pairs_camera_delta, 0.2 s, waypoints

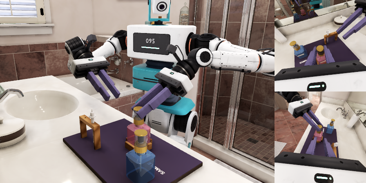R -86 11 743, 58 71 -41, -72 21 -66, 31. L 5 59 677, -75 64 -13, -40 -29 87, 31. Base. Camera 1295, 1 -95 -31

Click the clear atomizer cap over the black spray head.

R: position x=+1 y=-1 z=+0 rotation rx=-0.1 ry=+0.0 rz=+0.0 | L: position x=+0 y=-5 z=-1 rotation rx=-0.4 ry=-0.1 rz=+0.4 grip=-31 | base forward=+0 left=+0 turn_left=+0.0
